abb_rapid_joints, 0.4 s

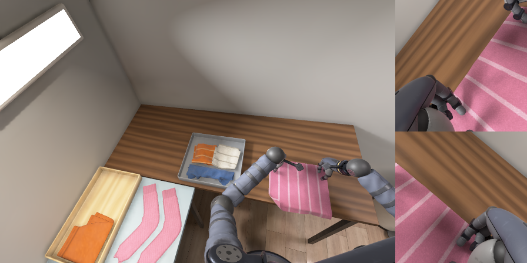R joints 40 35 -48 94 43 -72 35, 568 -165 17, -18 11 -98, 97 15 -17, 14, tips 15 25 125, 15 65 125, 7 44 74, -10 40 66, -21 40 59. L joints 40 11 -43 85 26 -82 19, 576 40 17, -15 7 -99, -91 39 17, 14, tips 15 -25 124, 15 -64 125, 7 -44 75, -10 -40 66, -22 -39 59. Torso joints 671. Base. Camera 54 213 972, 58 24 -78, 21 -97 -14
T_ROB_R: MoveAbsJ [40.4,35.5,-47.7,93.6,43.1,-71.5,35.3], vmax, fine, tool0;
T_ROB_R: g_MoveTo 14.1;
T_ROB_R: Set_thumb [14.7,25.1,124.5];
T_ROB_R: Set_index [15.4,64.7,124.6];
T_ROB_R: Set_middle [6.6,43.6,73.7];
T_ROB_R: Set_ring [-10.0,40.1,65.8];
T_ROB_R: Set_little [-21.1,39.6,59.3];
T_ROB_L: MoveAbsJ [39.6,11.3,-42.6,85.1,25.8,-81.6,18.6], vmax, fine, tool0;
T_ROB_L: g_MoveTo 13.8;
T_ROB_L: Set_thumb [14.9,-25.2,124.2];
T_ROB_L: Set_index [15.4,-64.4,124.8];
T_ROB_L: Set_middle [6.5,-43.6,74.5];
T_ROB_L: Set_ring [-10.0,-39.8,65.8];
T_ROB_L: Set_little [-21.5,-38.8,59.2];
Set_torso [670.7];
Set_base [0.0,0.0,0.0];

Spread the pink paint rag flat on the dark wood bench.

T_ROB_R: MoveAbsJ [40.8,34.7,-47.9,91.7,43.3,-71.1,34.4], vmax, fine, tool0;
T_ROB_R: g_MoveTo 19.2;
T_ROB_R: Set_thumb [14.7,25.0,124.5];
T_ROB_R: Set_index [13.9,74.3,126.8];
T_ROB_R: Set_middle [6.6,43.4,73.3];
T_ROB_R: Set_ring [-10.1,40.0,65.8];
T_ROB_R: Set_little [-21.6,39.7,58.7];
T_ROB_L: MoveAbsJ [39.9,10.9,-42.6,83.5,25.9,-81.0,18.1], vmax, fine, tool0;
T_ROB_L: g_MoveTo 17.9;
T_ROB_L: Set_thumb [14.9,-25.0,124.2];
T_ROB_L: Set_index [13.7,-72.8,125.8];
T_ROB_L: Set_middle [6.5,-43.3,73.9];
T_ROB_L: Set_ring [-10.3,-39.9,65.8];
T_ROB_L: Set_little [-21.2,-38.8,59.2];
Set_base [0.1,0.0,0.0];
